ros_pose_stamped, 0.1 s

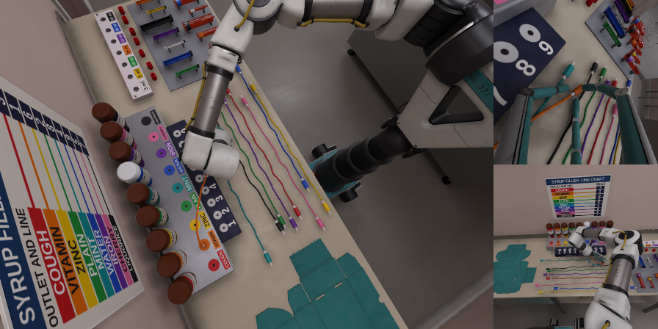R 521 -356 18, -17 -66 -73, -95 -7 29, 29, tips 0 -22 200, 19 11 199, -17 11 199. Base. Camera 624 -16 784, -18 -20 -96, -88 48 7
pose: {position: {x: 0.5211, y: -0.3558, z: 0.0177}, orientation: {x: 0.715, y: -0.596, z: 0.154, w: 0.331}}
gripper: {position: 0.0292}
thumb: {thumb_x: 0.0000, thumb_y: -0.0218, thumb_z: 0.1996}
index: {index_x: 0.0188, index_y: 0.0106, index_z: 0.1992}
middle: {middle_x: -0.0166, middle_y: 0.0105, middle_z: 0.1986}
base: {forward: 0.0000, left: 0.0000, turn_left: 0.000}

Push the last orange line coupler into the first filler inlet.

pose: {position: {x: 0.5182, y: -0.3619, z: 0.0122}, orientation: {x: 0.712, y: -0.599, z: 0.150, w: 0.335}}
gripper: {position: 0.0223}
thumb: {thumb_x: 0.0000, thumb_y: -0.0169, thumb_z: 0.1996}
index: {index_x: 0.0148, index_y: 0.0086, index_z: 0.1992}
middle: {middle_x: -0.0149, middle_y: 0.0085, middle_z: 0.1996}
base: {forward: 0.0000, left: -0.0001, turn_left: 0.000}
